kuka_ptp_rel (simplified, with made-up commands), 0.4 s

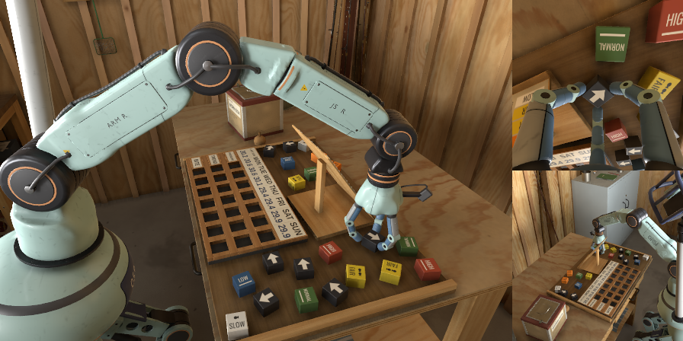R joints 14 44 68 3 58 124, 584 -151 40, 1 1 -100, -77 -64 -1, 42, tips 0 -29 147, 25 15 147, -25 15 147. Torso joints 211. Base. Camera 200 -645 586, 21 82 -53, 96 -27 -4

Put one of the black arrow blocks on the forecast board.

PTP_REL {A1 0.00, A2 -0.09, A3 -0.02, A4 0.00, A5 0.11, A6 0.00}
GRIP(24.9)
SET_thumb({thumb_x 0.0, thumb_y 3.0, thumb_z -1.8})
SET_index({index_x -5.1, index_y -2.5, index_z -1.8})
SET_middle({middle_x 5.2, middle_y -2.4, middle_z -1.8})
